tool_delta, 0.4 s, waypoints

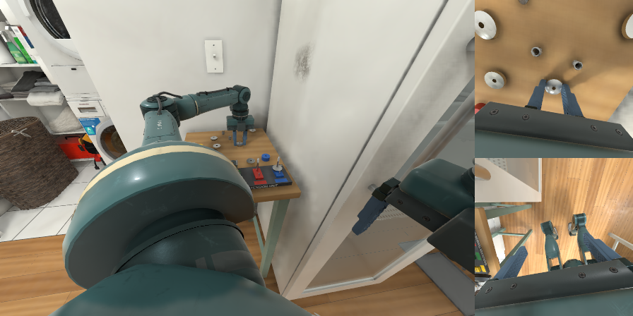R 205 213 72, 0 100 0, 43 0 -90, 110. L 11 366 622, 0 100 0, 99 0 14, 32. Base. Head 65 36. Camera 380, 0 59 81, 100 0 0

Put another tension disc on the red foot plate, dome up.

L489502475500500500492 B500500500 E500500
